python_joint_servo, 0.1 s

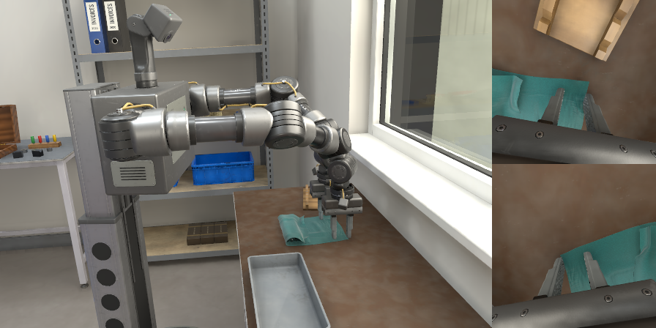R joints 92 -8 -124 55 -62 21 60, 610 -30 13, 0 0 -100, -99 -13 0, 33. L joints 95 6 -122 75 -60 12 78, 583 107 14, 0 0 -100, 99 13 0, 33. Torso joints 703. Base. Camera 447 -1153 581, -10 95 -29, 99 9 -5
right.servo_j([1.609, -0.138, -2.165, 0.954, -1.081, 0.365, 1.042])
right.gripper.move(0.033)
left.servo_j([1.656, 0.107, -2.132, 1.313, -1.052, 0.215, 1.366])
left.gripper.move(0.033)
torso.move(0.703)
base.move(0.000, 0.000, 0.000)

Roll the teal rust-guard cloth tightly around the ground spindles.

right.servo_j([1.606, -0.140, -2.167, 0.949, -1.079, 0.365, 1.040])
left.servo_j([1.651, 0.105, -2.134, 1.305, -1.050, 0.215, 1.363])
